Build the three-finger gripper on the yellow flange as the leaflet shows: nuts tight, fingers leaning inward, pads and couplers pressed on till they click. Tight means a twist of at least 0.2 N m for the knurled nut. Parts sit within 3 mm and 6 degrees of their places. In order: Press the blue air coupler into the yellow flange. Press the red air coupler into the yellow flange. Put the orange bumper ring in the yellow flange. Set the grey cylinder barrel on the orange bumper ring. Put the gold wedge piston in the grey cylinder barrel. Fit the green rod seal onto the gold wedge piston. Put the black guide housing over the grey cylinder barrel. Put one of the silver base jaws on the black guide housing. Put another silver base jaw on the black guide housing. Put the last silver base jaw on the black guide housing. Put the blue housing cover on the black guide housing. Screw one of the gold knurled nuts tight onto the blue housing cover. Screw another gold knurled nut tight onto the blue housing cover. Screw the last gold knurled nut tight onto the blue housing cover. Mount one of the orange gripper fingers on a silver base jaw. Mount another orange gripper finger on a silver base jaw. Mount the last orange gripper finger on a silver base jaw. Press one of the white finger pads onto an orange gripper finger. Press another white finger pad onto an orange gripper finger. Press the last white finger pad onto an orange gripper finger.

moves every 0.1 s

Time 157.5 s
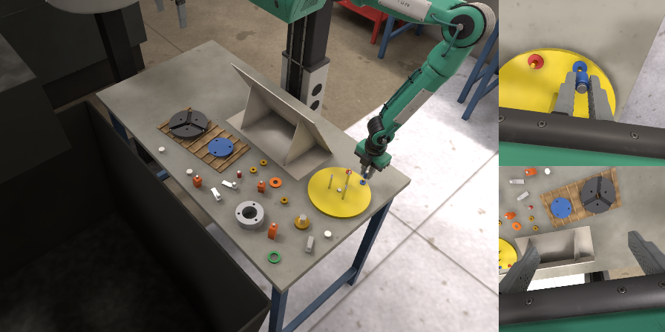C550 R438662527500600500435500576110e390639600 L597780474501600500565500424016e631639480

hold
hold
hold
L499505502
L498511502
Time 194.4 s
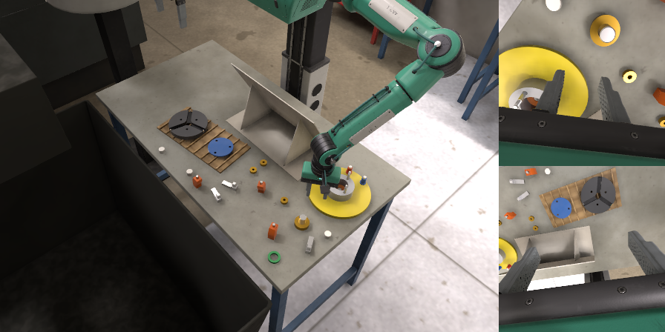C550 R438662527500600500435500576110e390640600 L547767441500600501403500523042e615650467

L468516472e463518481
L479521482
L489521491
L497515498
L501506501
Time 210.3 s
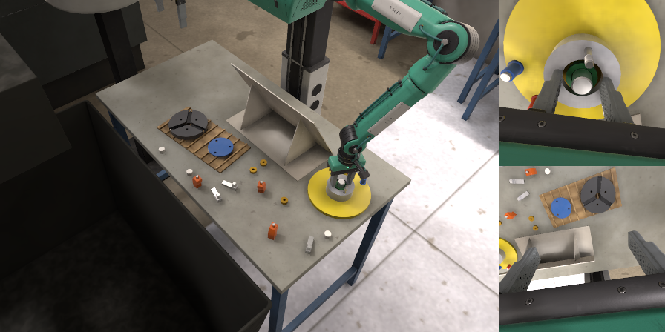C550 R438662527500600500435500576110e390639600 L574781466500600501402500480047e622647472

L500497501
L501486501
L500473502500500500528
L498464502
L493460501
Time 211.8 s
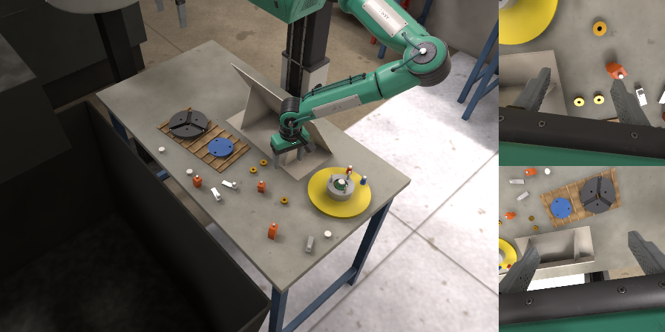C550 R438662527500600500435500576110e390639600 L524757470501600500409501458075e606653462

L456502531500492501500
L458503535500492501500
L461503538500492500500
L463504540500492500500
L463505540500491500500
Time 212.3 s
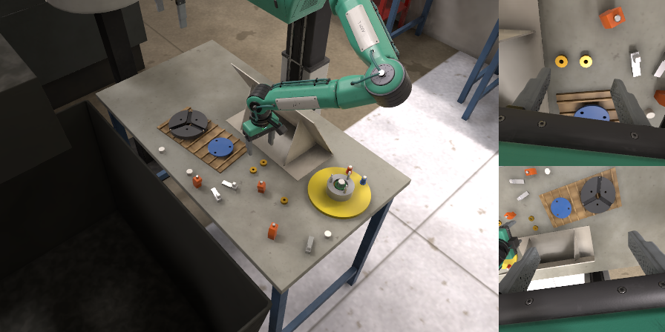C550 R438662527500600500435500576110e390639600 L503759489500600501417500444075e583665456

L464505541500491500500e450523498
L464505541500492500500e449522501
L464505541500492500500e450523504
L464505541500492501500e451524508
L465505541500492501500e451524512
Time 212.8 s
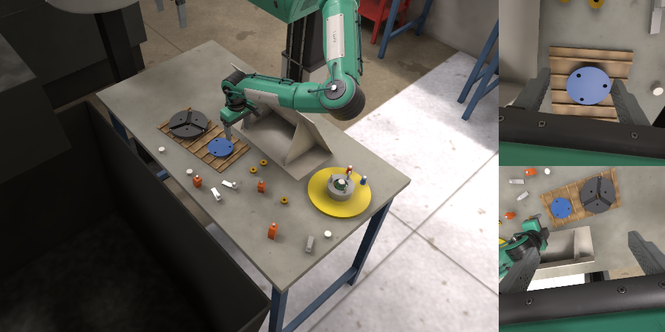C550 R438662527500600500435500576110e390639600 L483762510500600501427500432075e557677457

L465505541500491500500
L464504541500491500500
L464505541500492500500
L465505541499492500500
L464505541499492501500
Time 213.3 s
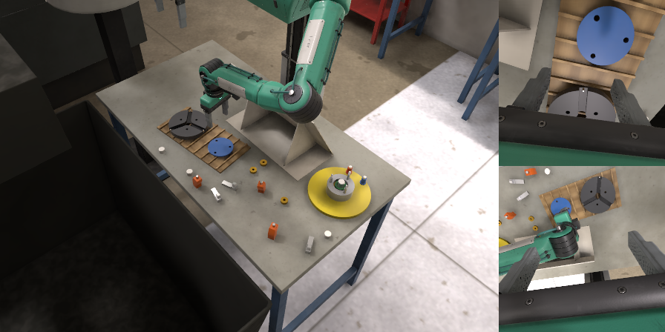C550 R438662527500600500435500576110e390639600 L464765532500600500439500421075e532690468

L465506541500492501500e457516529
L466509540500493500500e459514530
L467512538500494500500e462515533
L471518533500496501500e470516532
L477521526500498501500
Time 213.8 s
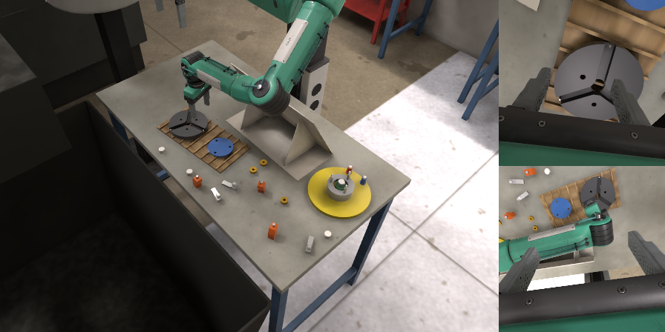C550 R437662527500600499435500576110e390639600 L447773551500600500447500415075e512698484

L487521516
L496519507
L500511501
hold
hold
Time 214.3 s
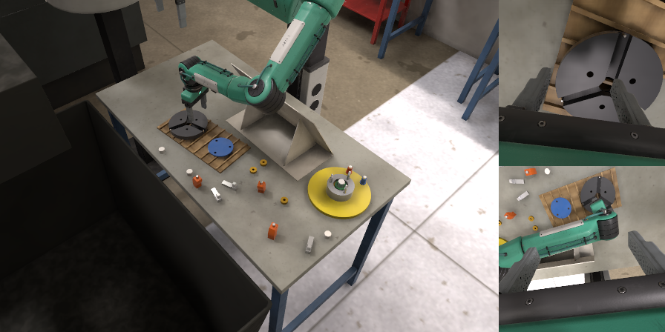C550 R438662527500600499435500576110e390639600 L444779554500600500447500415075e509702490

hold
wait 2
L502500499
hold
hold
L501500500
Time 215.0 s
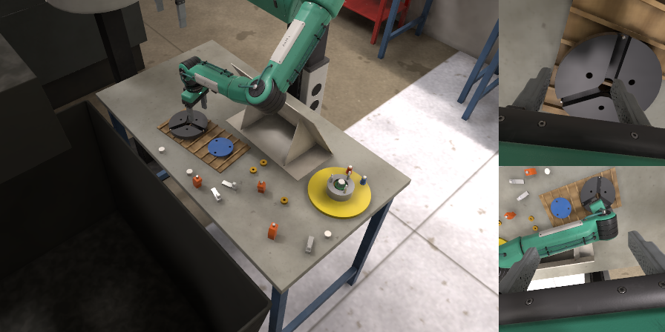C550 R438662527500600499435500576110e390639600 L444779553500600500447500415075e509702490

hold
hold
L502509501
L503519500
L503521500
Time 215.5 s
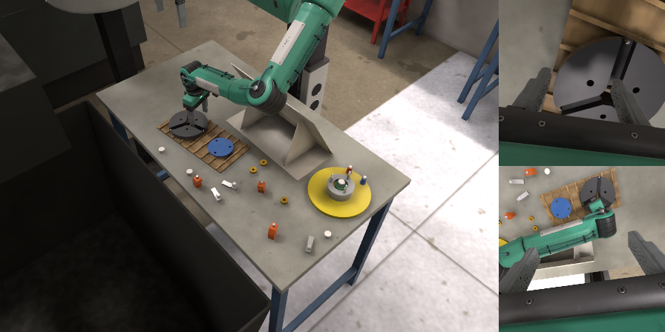C550 R438662527500600499435500576110e390639600 L445785553500600500447500415075e510704491

L501517500
L501510501
hold
hold
L501501501501500500460
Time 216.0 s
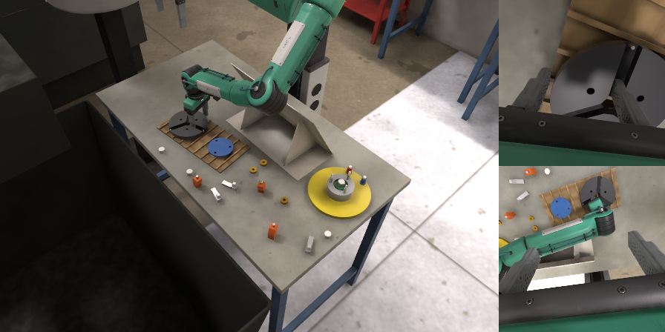C550 R438662527500600499435500576110e390639600 L445788553500600500448500415075e511706493

L501501501501500500460
L502501501500500499460
L502501501500500499490
L502501501500500500490
L502501501500500500490
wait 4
L503489500
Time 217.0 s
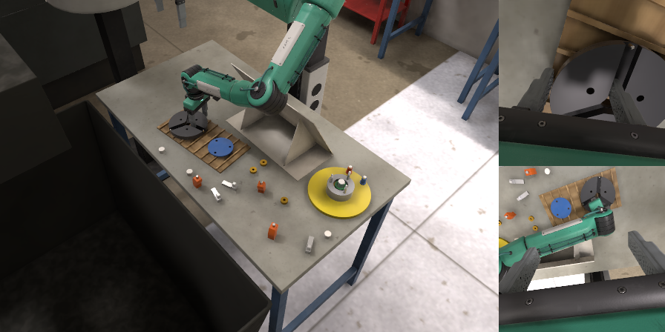C550 R438662527500600499435500576110e390639600 L445788553500600500448500415068e511706493

L505476497e500489488
L511467486500499501500e508483477
L522466475
L530471467500499501500
L535478463
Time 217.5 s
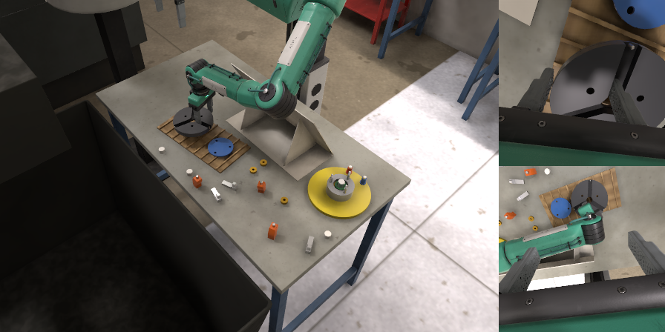C550 R437662527500600499435500576110e390639600 L454776544501600501449501414068e519699480

L536484460499498501500
L536486460499498501500e542482470
L536487460499498500500e543480472
L536488460499498500500e545479475
L536488460499497501500e546479479
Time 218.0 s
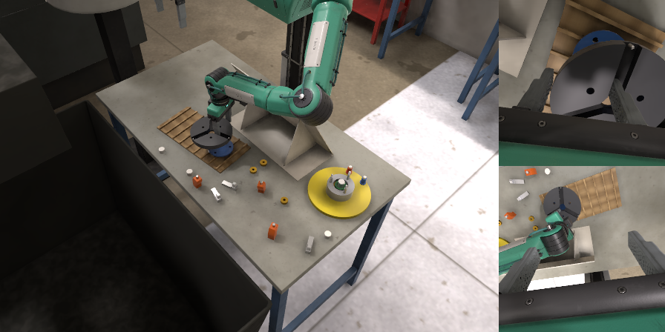C550 R438662527500600500435500576110e390639600 L473770522501600501452501413068e542690465

L537488461e547478482
L537488461499498501500e548477485
L536488461499497501500e548475488
L536488461e547475492
L536488461499498500500e547475495
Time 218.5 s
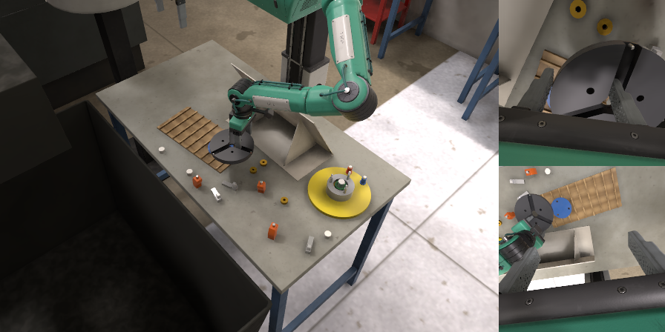C550 R438662527500600500435500576110e390639600 L492765500500600501455501411068e568677458

L536488461499498501500e545474498
L536488461499497501500e544475501
L536488461499497501500e543476504
L536488461499497501500e540475506
L537488461e540474508
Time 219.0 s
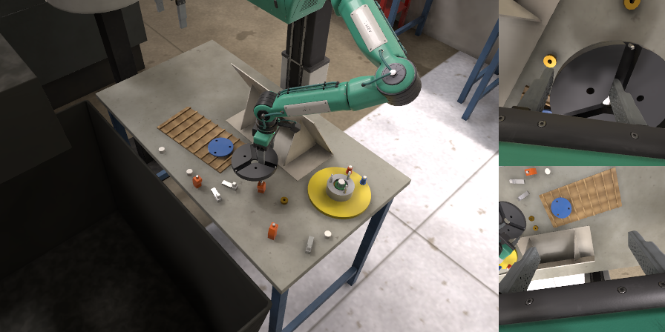C550 R438662527500600500435500576110e390639600 L512760479500600502459502409068e593664459

L539488463498498501500e537475510
L542488467498497501500
L545489472498497501500
L549490479498497501500
L552491487
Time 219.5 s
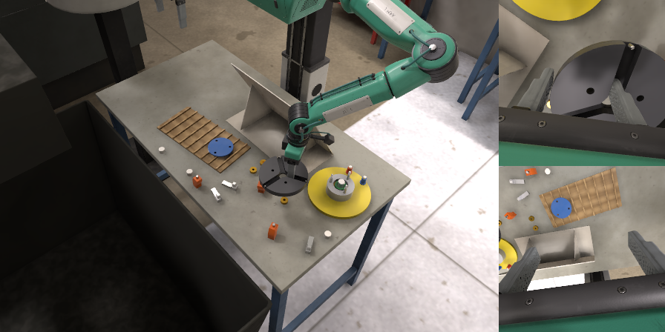C550 R438662527500600500435500576110e390639600 L535756462500600500463500407068e614651466

L553492497499498500500
L553494505499497500500
L552497513
L551498519499498501500
L550501523
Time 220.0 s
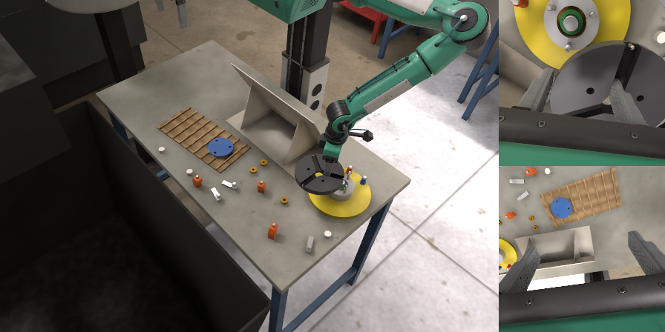C550 R438662527500600500435500576110e390640600 L563755465500600500466500406068e631637479

L549504523499498500500
L543511520e511487514
L534516516e505496507
L520518510
L508516505
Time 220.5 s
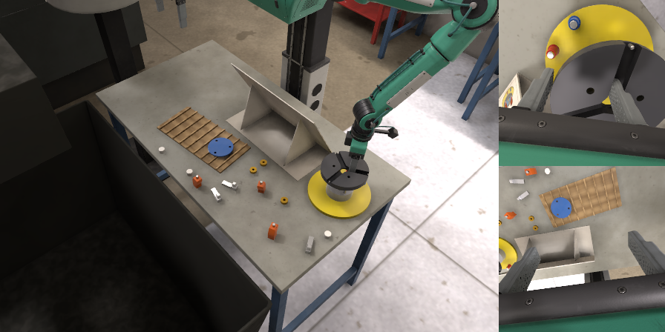C550 R438662527500600500435500576110e390640600 L583763473500600500468500405068e635632485

L501508502
hold
hold
L500496503
L499498502499500502500
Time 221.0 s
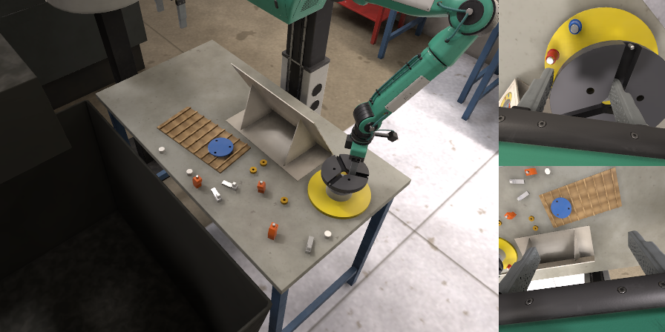C550 R438662527500600500435500576110e390640600 L583766474501600500468500405068e634633483

L499503501499500503500
L499507501500500503500
L499506502
L499503501
L499503502
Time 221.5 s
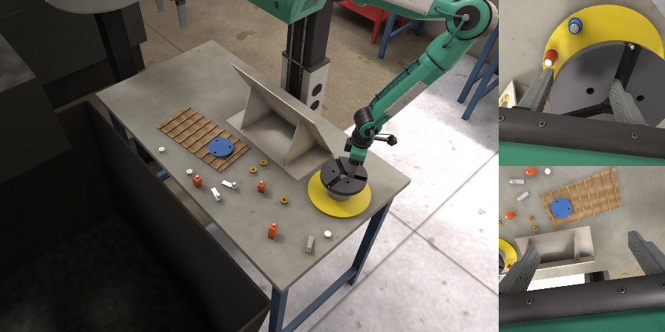C550 R438662526500600500435500576110e390640600 L583770474498600501468501405068e632636481

L500505502
L500506501
L500506501
hold
L500499502499500501500
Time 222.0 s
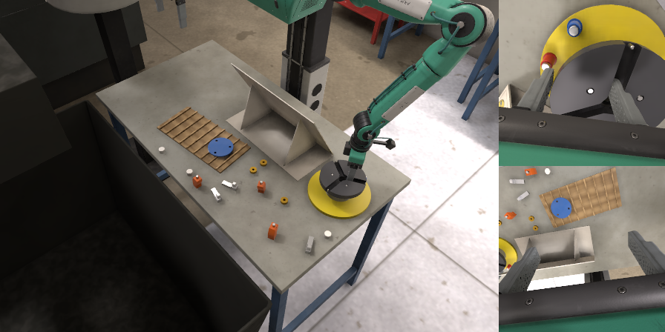C550 R438662527500600500435500576110e390640600 L583774474498600501468500405068e630638479

hold
hold
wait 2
L499496502
hold
hold
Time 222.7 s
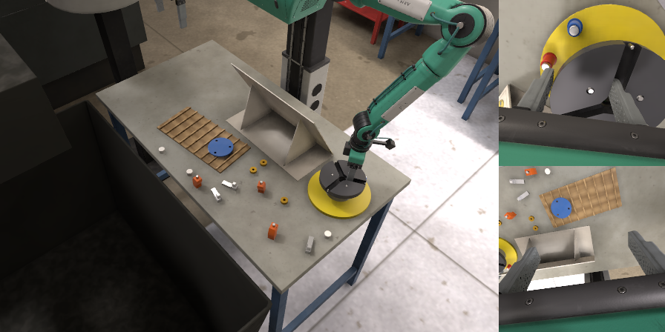C550 R438662527500600500435500576110e390640600 L583775474498600501468500405068e630639479

L499503502
L499510502
L499511502
L499507502
hold
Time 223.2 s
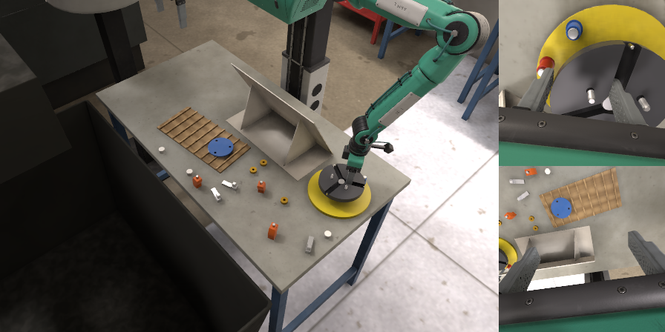C550 R438662527500600500435500576110e390640600 L583780474498600501469500405068e627642476

hold
hold
hold
L499499502500501501514
L499499502500501501506
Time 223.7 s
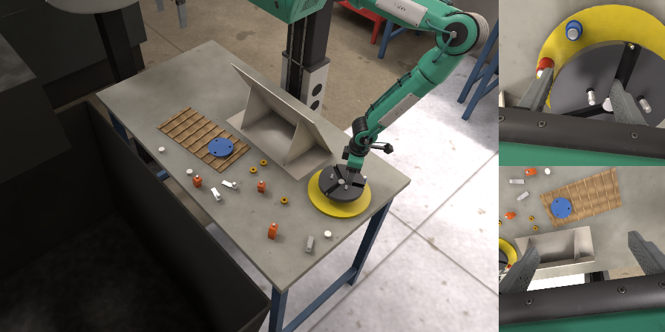C550 R438662527500600500435500576110e390640600 L583780474498600501468500405078e627642476

L500499501
hold
L501497501
L501486502
L500474502500499500460
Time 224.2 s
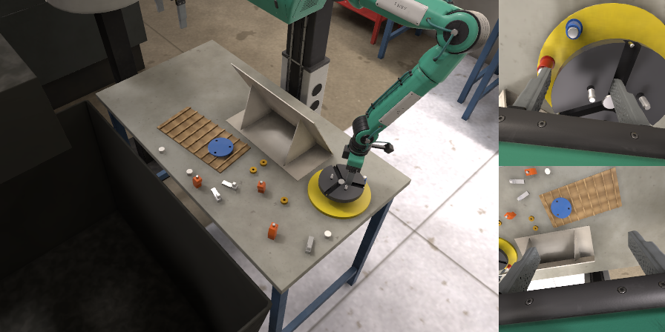C550 R438662527500600500435500576110e390640600 L583778474497600501468500405074e628641477

L498466499500499499460
L495464494500500499478
L488472482
L480483470
L474493460
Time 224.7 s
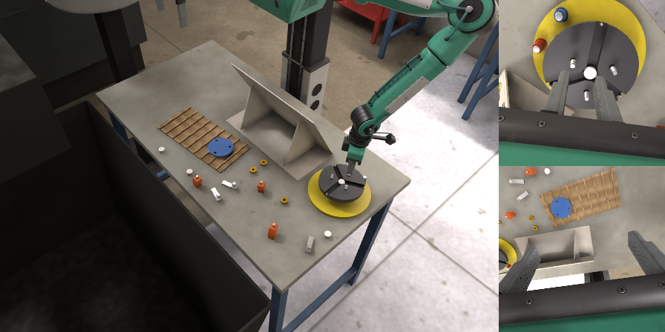C550 R438662527500600499435500576110e390640600 L578763467498600501468500405031e633634482

L471499456
L471502455500499500500
L471503456
L471504456
L471504456
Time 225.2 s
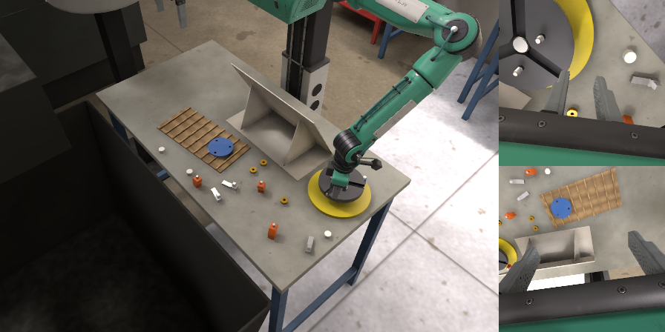C550 R438662527500600500435500576110e390640600 L562765442498600502469501405031e623645473

L472505456499499499500e469522479
L472506456e464520478
L471508455
L473512458
L476517464
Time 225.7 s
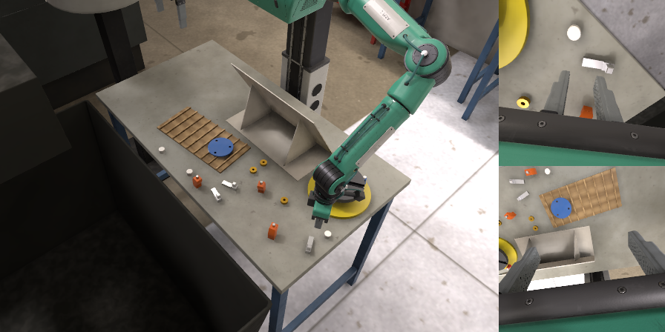C550 R438662527500600500435500576110e390639600 L547770418499600501470501405031e605656462

L481520472
L490521484
L497519494
L501511500
hold
